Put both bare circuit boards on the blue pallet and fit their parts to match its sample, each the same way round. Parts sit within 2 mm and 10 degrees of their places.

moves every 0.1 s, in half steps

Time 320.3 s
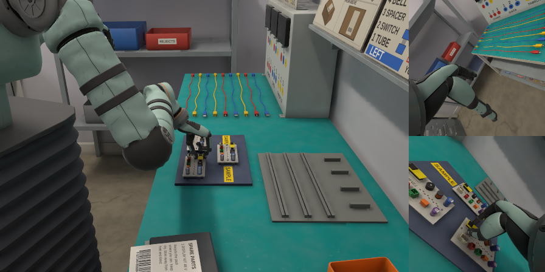C524 R496617478503600499600497499004t513528604i513552605m505537561e473573403 L412562571500600500461500408081t513510603i518411604m503411605e345556524

Rt500501500
Rt500499500i500501500
hold
Rt500498500i500502500
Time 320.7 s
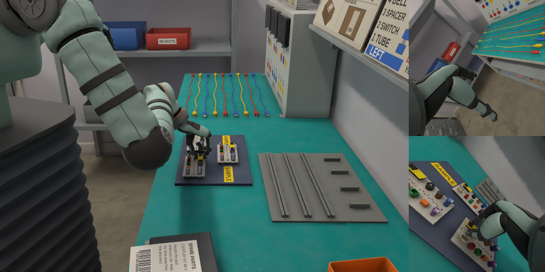C524 R496617478503600499600497499006t513526605i513552605m505537561e473573403 L412562571500600500461500408081t513510603i518411604m503411605e345556524

Rt501497500i500503500
Ri500504500
Rt500497500i500503500m500500501
hold
hold
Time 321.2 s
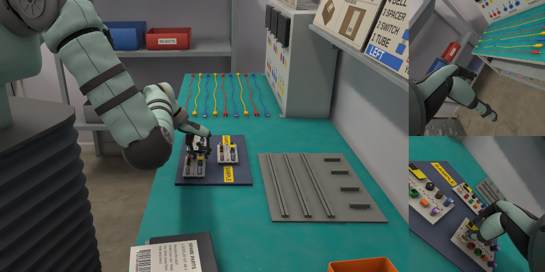C524 R496617478503600499600497499011t513523605i513556606m505537562e473573403 L412562571500600500461500408081t513510603i518411604m503411605e345556524

hold
R499488497
R499476497
R496462499e497502503
